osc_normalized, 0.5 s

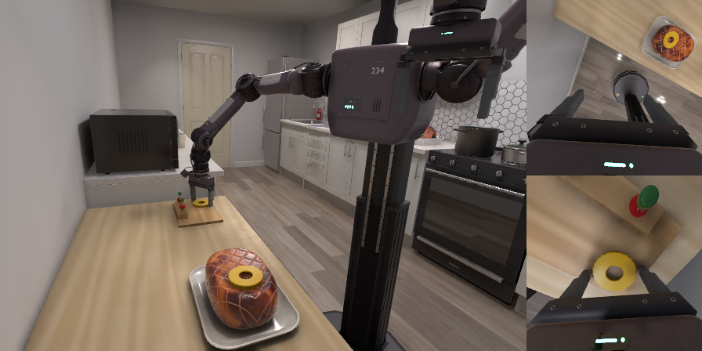R 305 -616 26, 0 0 -100, 23 -97 0, 91. L 426 281 478, 0 0 -100, 0 -100 0, 110. Base. Camera 965 433 490, -68 -69 -27, -72 69 3

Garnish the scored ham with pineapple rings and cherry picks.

[0.000, 0.000, 0.000, 0.000, 0.000, 0.000, -0.30, 0.000, 0.000, 0.000, 0.000, 0.000, 0.000, -1.00, 0.000, 0.000, 0.000]
